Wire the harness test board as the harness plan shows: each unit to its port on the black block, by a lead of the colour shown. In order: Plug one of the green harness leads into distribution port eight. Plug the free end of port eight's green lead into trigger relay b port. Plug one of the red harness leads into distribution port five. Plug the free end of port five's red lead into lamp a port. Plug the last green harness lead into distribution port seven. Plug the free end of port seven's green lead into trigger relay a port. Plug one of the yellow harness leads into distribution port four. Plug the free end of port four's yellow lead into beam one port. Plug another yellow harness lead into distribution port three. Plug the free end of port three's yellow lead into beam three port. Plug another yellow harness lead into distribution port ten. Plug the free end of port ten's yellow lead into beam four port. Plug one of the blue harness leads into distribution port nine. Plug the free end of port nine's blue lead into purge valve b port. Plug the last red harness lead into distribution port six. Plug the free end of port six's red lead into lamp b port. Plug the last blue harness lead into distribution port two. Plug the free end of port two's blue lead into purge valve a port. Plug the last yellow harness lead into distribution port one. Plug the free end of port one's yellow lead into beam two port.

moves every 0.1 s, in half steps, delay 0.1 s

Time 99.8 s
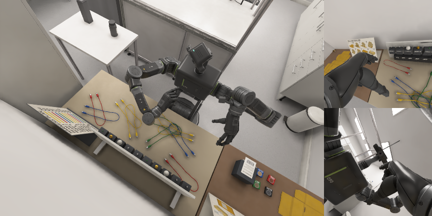C564 R539712371576547544516420558072t515488623i515606624m506544574r490540566l479539560e475696402 L583684309472596498493500600096t515512623i521394624m504394625r487393622l472396602e659682333

R493596489470474574500e573440466
R477582486470474568500e569448473
R468568483472474564500e567454477
R460554480475474561500e566458480
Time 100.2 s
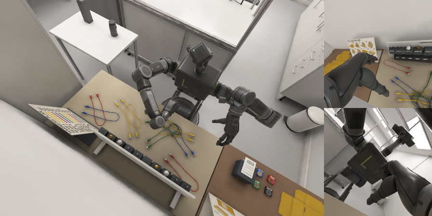C564 R536732368538583541537446575072t515488623i515606624m506544574r490540566l479539560e488685396 L583684309472596498493500600096t515512623i521394624m504394625r487393622l472396602e659682333

R454542480477476555500e563462484
R450528479480476552500e558468486
R448518478481476549500e554472489
R451508477484478545500e551476492
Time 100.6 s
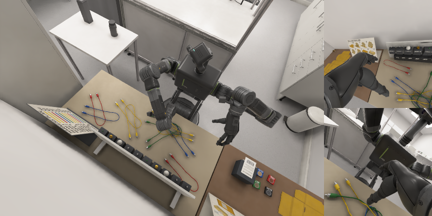C564 R526741363499595531539472588072t515488623i515606624m506544574r490540566l479539560e499679394 L583684309472596498493500600096t515512623i521394624m504394625r487393622l472396602e659682333

R452500479488480542500e549480492
R456494481489482538500e544482494
R460488482490482535500e540484495
R465486484491484531500e535488495
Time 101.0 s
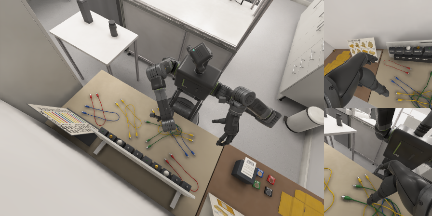C564 R516741358470593521533489594072t515488623i515606624m506544574r490540566l479539560e508675393 L583684309472596498493500600096t515512623i521394624m504394625r487393622l472396602e659682333

R470484488493488527500e531490496
R476486490495490521500
R480486491496492518500
R485488495497494514500
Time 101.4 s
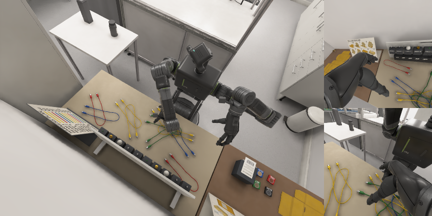C564 R510738355454587515526498597072t515488623i515606624m506544574r490540566l479539560e512674392 L583684309472596498493500600096t515512623i521394624m504394625r487393622l472396602e659682333

R492492497499496508500
R496494501499498504500
hold
hold
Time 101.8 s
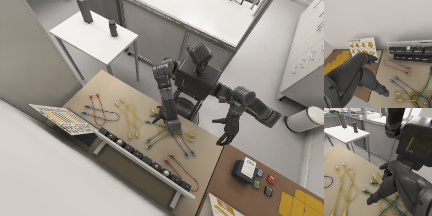C564 R508737354449585513524500597072t515488623i515606624m506544574r490540566l479539560e513673392 L583684309472596498493500600096t515512623i521394624m504394625r487393622l472396602e659682333

hold
hold
hold
R499498504
R498498506
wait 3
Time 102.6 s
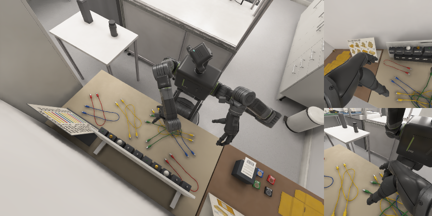C564 R508737354449585513524500597072t515488623i515606624m506544574r490540566l479539560e513673393 L583684309472596498493500600096t515512623i521394624m504394625r487393622l472396602e659682333

R501524503t500503501i500497501e489516490
R499552504t500508502i500492502e466536482
R496586505t500511501i500489501e445564470
R490602505500500500500t500512500i500487499e432582470
R483610507t500509498i500489494e428598471
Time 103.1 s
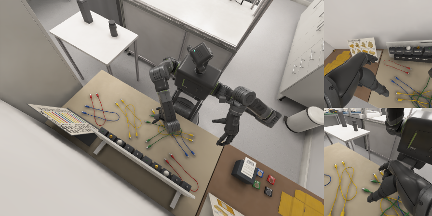C564 R508748355449585513524500597057t515497625i515595626m506544574r490540566l479539560e504683389 L583684309472596498493500600096t515512623i521394624m504394625r487393622l472396602e659682333

R478602507t500509493i500488486e438592479
R476582509t500512486i500489484e460564488
R476556509t501511485i501490489
R482532509t501509488i502490495
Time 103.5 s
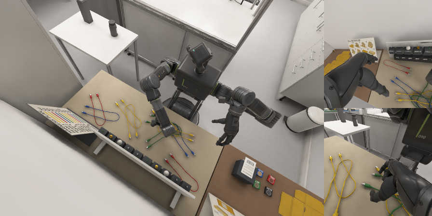C564 R504766355449585513524500597034t516512615i516578610m506544574r490540566l479539560e495696386 L583684309473596498493500600096t515512623i521394624m504394625r487393622l472396602e659682333

Rt501511494i501492499
R497502503t500504498i501495499l500500499
Rt500508498i501491497m500500497r500500497l500500498
Rt500501500i500499500m500499500r500500499l500499500
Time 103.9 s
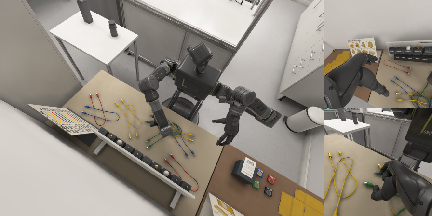C564 R502769356449585513524500597019t517522606i517569607m506544574r490540566l479539559e495697386 L583684309472596498493500600096t515512623i521394624m504394625r487393622l472396602e659682333

Rt500501500m500500501r500500501l500500501
Ri499502501l500500501
R495506502t501505499i501494498m500500498r500500499l500500499
R484522503t500501500i500499500m500501500r500501500l501500500
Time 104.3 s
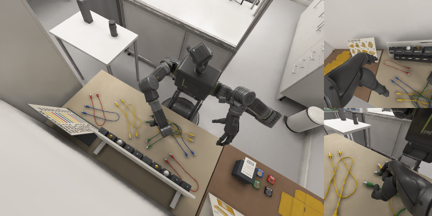C564 R502769356449585513524500597017t517524606i517568607m506544574r490540566l479539560e494697386 L583684309472596498493500600096t515512623i521394624m504394625r487393622l472396602e659682333

R473536504i499502501m500500501r500500501
R467546503t500499501r500500501l500500501
R472544503i500502501
R480540504
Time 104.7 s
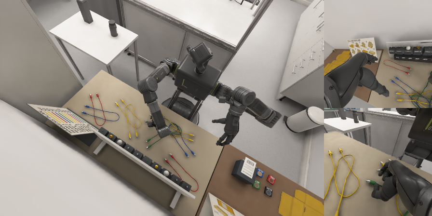C564 R497777356449585513524500597015t517525606i517568608m506543575r490540566l479539560e492702385 L583684309472596498493500600096t515512623i521394624m504394625r487393622l472396602e659682333

R490528505
hold
hold
R499498502
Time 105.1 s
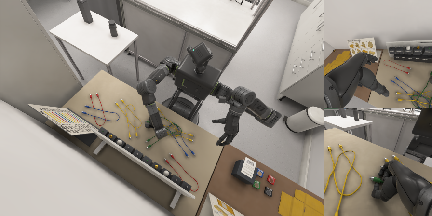C564 R495781356449585513524500597015t517525607i517568608m506543575r490540566l478539560e491704385 L583684309472596498493500600096t515512623i521394624m504394625r487393622l472396602e659682333

hold
Rt500503500i500497500
Rt500505500i500495500
Ri500495500
Ri501495500
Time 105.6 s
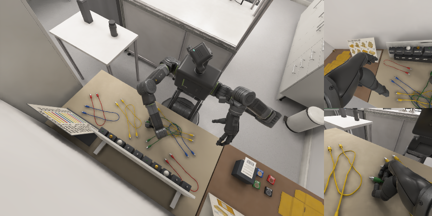C564 R495781356449585513524500597010t517529607i517565608m506543575r490540566l478539560e491704385 L583684309472596498493500600096t515512623i521394624m504394625r487393622l472396602e659682333

Ri501494500
Rt501501500i501494500
Rt500502500i500494500
Rt500504500i500494500
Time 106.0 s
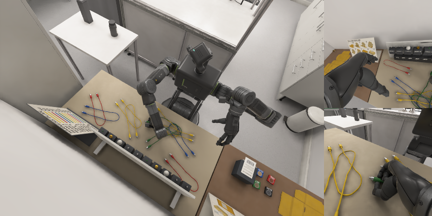C564 R495781356449585513524500597005t518531607i519559608m506543575r490540566l478539560e491704385 L583684309472596498493500600096t515512623i521394624m504394625r487393622l472396602e659682333

Rt500501499i500499499
Rt501507496i502493495m500500498r500500498l500500498
Rt502514492i503486490m500500497r500500497l501500497
Rt502520489i504481487m500500497r500500497
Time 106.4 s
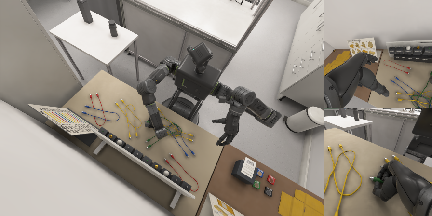C564 R495781356449585513524500597002t518533606i519556608m506543574r490540565l478539559e491704385 L583684309472596498493500600096t515512623i521394624m504394625r487393622l472396602e659682333

R499496502t502519489m500500497r500500497l501501497
R499490504t502519489m500500497r500500497
R501484504i504481487m500500497r500500497l501500498
R501474504m500500497r500500497l500500498
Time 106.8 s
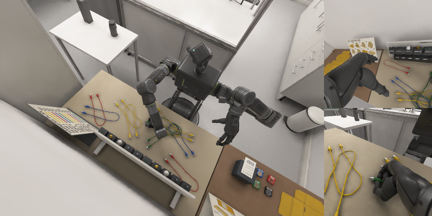C564 R495781356449585513524500597001t517534606i519557608m506544570r490540561l479540556e491703385 L583684309472596498493500600096t515512623i521394624m504394625r487393622l472396602e659682333

R501466503
R499464502m500500497r500501497l500500498
R499468502
R499478504m500500497l500501498
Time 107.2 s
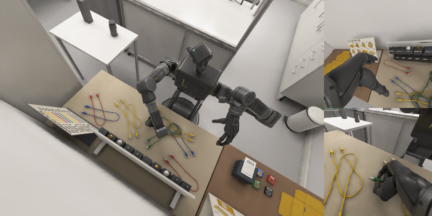C564 R495775356449585513524500597001t517534606i518557609m506544566r490541558l479540553e491700387 L583684309472596498493500600096t515512623i521394624m504394625r487393622l472396602e659682333

R499486502
Rm500501498r499501499
hold
Rm500501499l500501499
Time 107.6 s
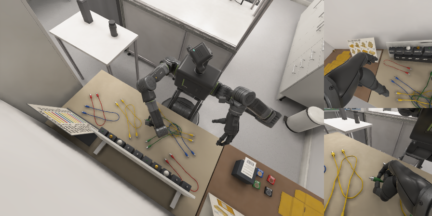C564 R495773356449585513524500597001t517534606i518557609m506544564r490541557l478541552e491699387 L583684309472596498493500600096t515512623i521394624m504394625r487393622l472396602e659682333

Rr500501499
hold
hold
hold
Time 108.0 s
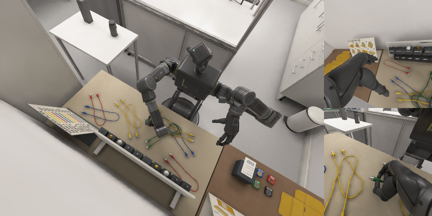C564 R495773356449585513524500597002t517534606i518557609m506545563r490542556l478542551e491699387 L583684309472596498493500600096t515512623i521394624m504394625r487393622l472396602e659682333

hold
hold
hold
hold
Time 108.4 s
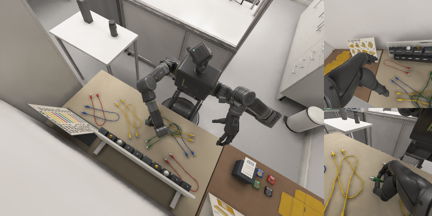C564 R495773356449585513524500597002t517534606i518557609m506545563r490542556l478542551e491699387 L583684309472596498493500600096t515512623i521394624m504394625r487393622l472396602e659682333

hold
R506476502499492504500
R512454502497482508500
R521426501497470509500
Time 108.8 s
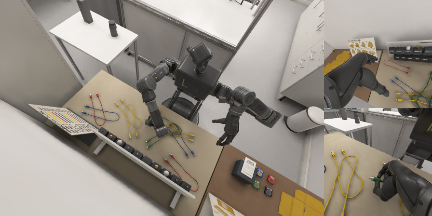C564 R496771356447584511521500598002t517534606i518557609m506545563r490542556l478542551e492696387 L583684309473596498493500600096t515512623i521394624m504394625r487393622l472396602e659682333

R525414502498464512500e533434514
R525406500498460512500
R525406500498460512500
R525404502498460512500
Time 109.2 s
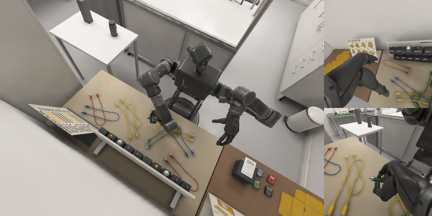C564 R500755355440580496497503600002t517534606i518557609m506545563r490542556l478542551e498684391 L583684309472596498493500600096t515512623i521394624m504394625r487393622l472396602e659682333

R525404502497460514500e536434531
R525404502497460514500e552422539
R525404500497458514500e552424545
R525404500497458514500e541434548
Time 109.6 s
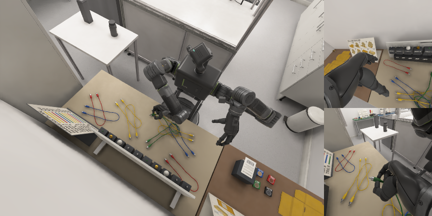C564 R505737354437575478471503596002t517534606i518557609m506545563r490542556l478542551e506669399 L583684309473596498493500600096t515512623i521394624m504394625r487393622l472396602e659682333

R525406502498460512500
R521402501496460511500
R518402502494460511500
R518402502492458510500
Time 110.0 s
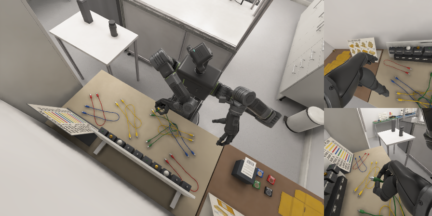C564 R510719353440569460446502584002t517534606i518557609m506545563r490542556l478542551e509660409 L583684309472596498493500600096t515512623i521394624m504394625r487393622l472396602e659682333

R518402502490458509500
R516402501489460509500e494466568
R514400503489460507500e489470570
R512400502487460506500e474480563
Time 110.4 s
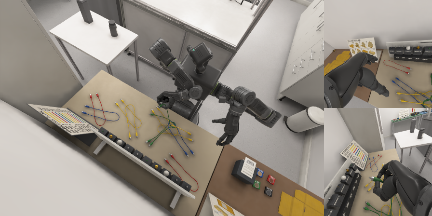C564 R514700352450563440425503566002t517534606i518557609m506545563r490542556l478542551e507654421 L583684309472596498493500600096t515512623i521394624m504394625r487393622l472396602e659683333

R512400502488458504500e465490558
R510400501486458504500
R510400501488460504500
R511400499485460506500
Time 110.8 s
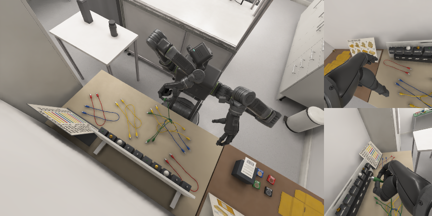C564 R517681351467556424410505543002t517534606i518556609m506545563r490542556l478542551e501652432 L583684309472596498493500600096t515512623i521394624m504394625r487393622l472396602e659683333

R511400499485458506500
R510400501486458504500
R510402501488460504500e457516521
R508404501488462504500e456522504
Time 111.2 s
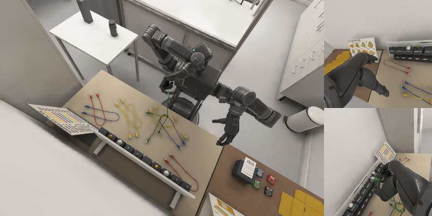C564 R520662350487549414402504517002t517534606i518557609m506545563r490542556l478542551e495653439 L583684309472596498493500600096t515512623i521394624m504394625r487393622l472396602e659683333

R509408499488462504500e456526493
R508408496488462504500e463524491
R510412497488462504500i505480485r500501500e470520494
R507422498489468502500e478518490
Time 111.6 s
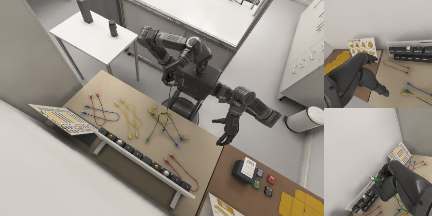C564 R522644349508542410400502492002t517534606i518557609m506545563r490542556l478542551e488658438 L583684309472596498493500600096t515512623i521394624m504394625r487393622l472396602e659682333

R506434502489474502500e482516485
R504458501493484502500
hold
R501496503
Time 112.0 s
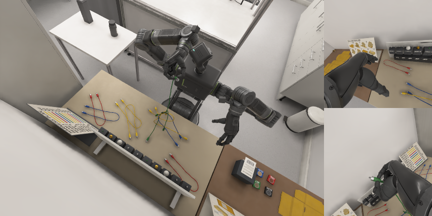C564 R524634349521538410403499477002t517534606i518556609m506545563r490543556l478542551e485660436 L583684309472596498493500600096t515512623i521394624m504394625r487393622l472396602e659682333

hold
hold
hold
hold
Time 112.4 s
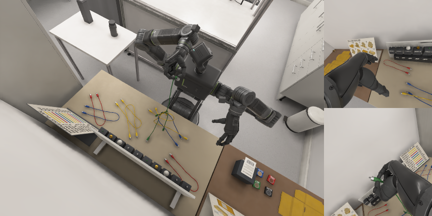C564 R524633349521538410403499477002t517534606i518556609m506545563r490543556l478542551e485660436 L583684309472596498493500600096t515512623i521394624m504394625r487393622l472396602e659682333

hold
hold
hold
hold
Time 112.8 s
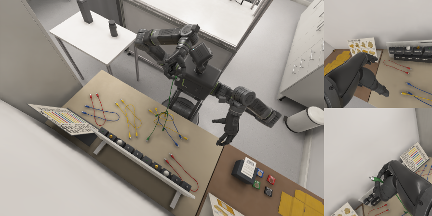C564 R524634349521538410403499477002t517534606i518556609m506545563r490543556l478542551e485660436 L583684309472596498493500600096t515512623i521394624m504394625r487393622l472396602e659682333

hold
hold
hold
hold
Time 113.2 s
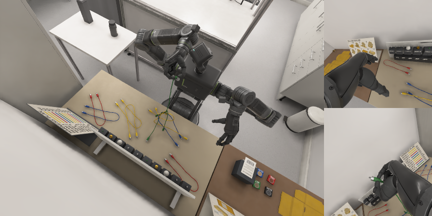C564 R524634349521538410403499477002t517534606i518556609m506545563r490543556l478542551e485660436 L583684309472596498493500600096t515512623i521394624m504394625r487393622l472396602e659682333

hold
hold
hold
hold
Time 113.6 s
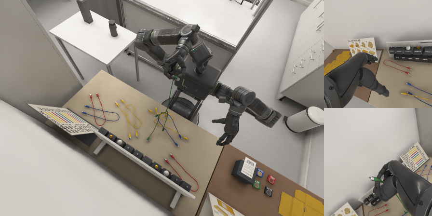C564 R524634349521538410403499477002t517534606i518556609m506545563r490543556l478542551e485660436 L583684309472596498493500600096t515512623i521394624m504394625r487393622l472396602e659682333

hold
hold
hold
hold
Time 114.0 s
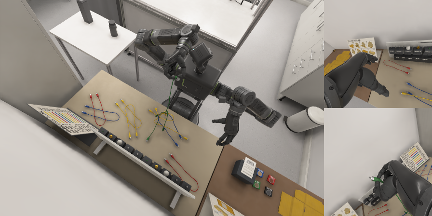C564 R524634349521538410403499477002t517534606i518556609m506545563r490543556l478542551e485660436 L583684309472596498493500600096t515512623i521394624m504394625r487393622l472396602e659682333

hold
hold
hold
hold
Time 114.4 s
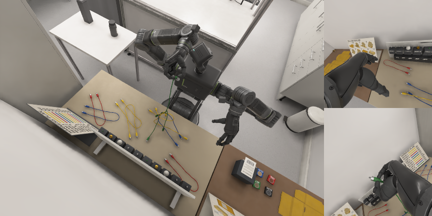C564 R524634349521538410403499477002t517534606i518556609m506545563r490543556l478542551e485660436 L583684309472596498493500600096t515512623i521394624m504394625r487393622l472396602e659682333

hold
hold
hold
hold
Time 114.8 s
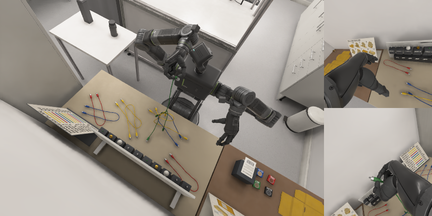C564 R524634349521538410403499477002t517534606i518556609m506545563r490543556l478542551e485660436 L583684309472596498493500600096t515512623i521394624m504394625r487393622l472396602e659682333

hold
hold
hold
hold
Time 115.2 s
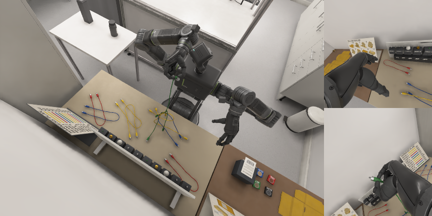C564 R524634349521538410403499477002t517534606i518556609m506545563r490543556l478542551e485660436 L583684309472596498493500600096t515512623i521394624m504394625r487393622l472396602e659682333

hold
hold
hold
hold
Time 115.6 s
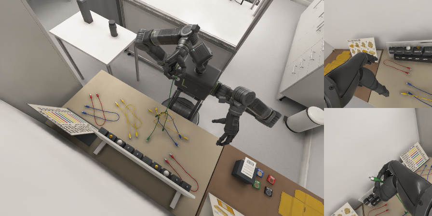C564 R524634349521538410403499477002t517534606i518556609m506545563r490543556l478542551e485660436 L583684309472596498493500600096t515512623i521394624m504394625r487393622l472396602e659682333

hold
hold
hold
hold
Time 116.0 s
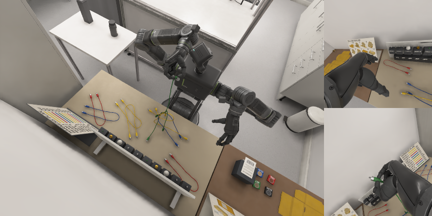C564 R524634349521538410403499477002t517534606i518556609m506545563r490543556l478542551e485660436 L583684309472596498493500600096t515512623i521394624m504394625r487393622l472396602e659682333

hold
hold
hold
hold
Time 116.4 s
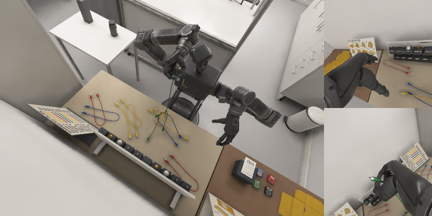C564 R524634349521538410403499477002t517534606i518556609m506545563r490543556l478542551e485660436 L583684309472596498493500600096t515512623i521394624m504394625r487393622l472396602e659682333

hold
hold
hold
hold
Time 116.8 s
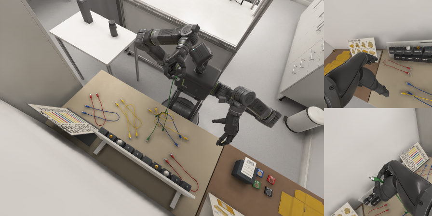C564 R524634349521538410403499477002t517534606i518556609m506545563r490543556l478542551e485660436 L583684309472596498493500600096t515512623i521394624m504394625r487393622l472396602e659682333

hold
hold
hold
hold
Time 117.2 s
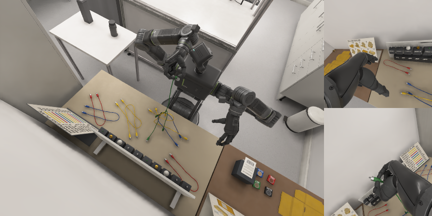C564 R524634349521538410403499477002t517534606i518556609m506545563r490543556l478542551e485660436 L583684309472596498493500600096t515512623i521394624m504394625r487393622l472396602e659682333

hold
hold
hold
hold
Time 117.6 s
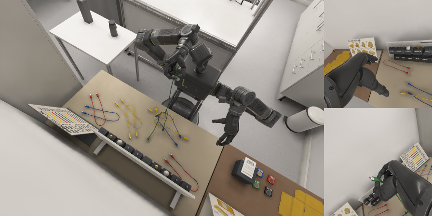C564 R524634349521538410403499477002t517534606i518556609m506545563r490543556l478542551e485660436 L583684309472596498493500600096t515512623i521394624m504394625r487393622l472396602e659682333

hold
hold
hold
hold
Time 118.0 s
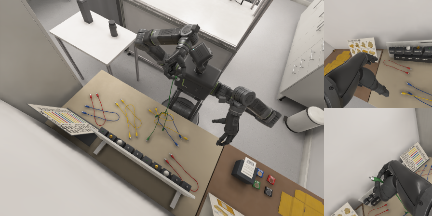C564 R524634349521538410403499477002t517534606i518556609m506545563r490543556l478542551e485660436 L583684309472596498493500600096t515512623i521394624m504394625r487393622l472396602e659682333

hold
hold
hold
hold
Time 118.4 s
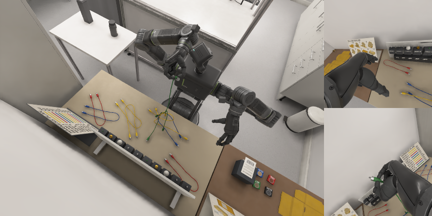C564 R524634349521538410403499477002t517534606i518556609m506545563r490543556l478542551e485660436 L583684309472596498493500600096t515512623i521394624m504394625r487393622l472396602e659682333

hold
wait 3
R504476499496492505500
R508452496494486511500e503504484
R508434494491480514500e505504474
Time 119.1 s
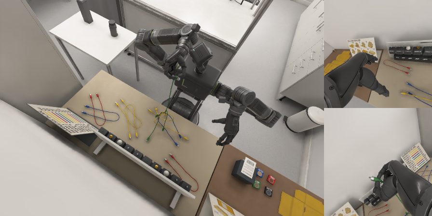C564 R525630348524537410404496473002t517534606i518556609m506545563r490543556l478542551e486660435 L583684309472596498493500600096t515512623i521394624m504394625r487393622l472396602e659683333

R509432492490480516500e508502477
R509428492490480516500
R511428493490480518500
R512426496490478518500
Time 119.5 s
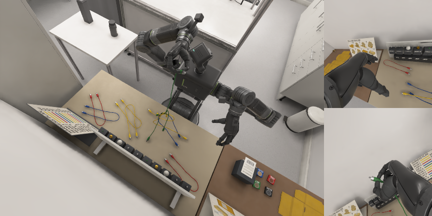C564 R527617346532535412409484461002t517534606i518556609m506545563r490543556l478542551e488659431 L583684309473596498493500600096t515512623i521394624m504394625r487393622l472396602e659683333

R511430493490480518500
R511428493488480515500
R509428492488480515500
R511428493488480515500t501518489i505480484
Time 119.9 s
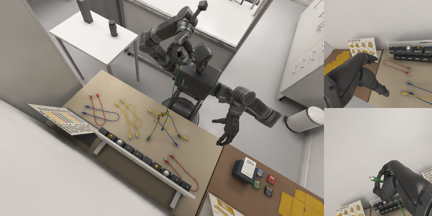C564 R529604344540533415418472450002t518534606i518556609m506545563r490543556l478542551e493657429 L583684309472596498493500600096t515512623i521394624m504394625r487393622l472396602e659683333

R510428495490480518500
R510428495490480518500
R510426495488480515500
R511430493488480515500
